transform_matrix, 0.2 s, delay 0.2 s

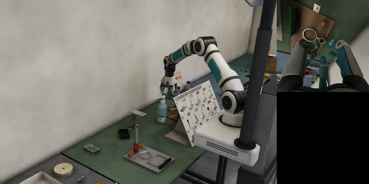R 648 -346 131, 5 -10 -99, 85 -51 9, 38, tips 0 -27 147, 26 -9 147, 16 22 147, -16 22 147, -26 -8 147. Base. Camera -383 1390 943, 55 -75 -37, -80 -60 3
matrix: 0.520 0.853 0.050 0.648 0.852 -0.514 -0.097 -0.346 -0.057 0.093 -0.994 0.131; gripper: 0.038; thumb: 0.000 -0.027 0.147; index: 0.026 -0.009 0.147; middle: 0.016 0.022 0.147; ring: -0.016 0.022 0.147; little: -0.026 -0.008 0.147
base: 0.000 0.000 0.000

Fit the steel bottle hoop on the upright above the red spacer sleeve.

matrix: 0.583 0.812 0.004 0.648 0.812 -0.583 -0.007 -0.355 -0.004 0.008 -1.000 0.083; thumb: 0.000 -0.028 0.147; index: 0.025 -0.009 0.147; ring: -0.016 0.023 0.147
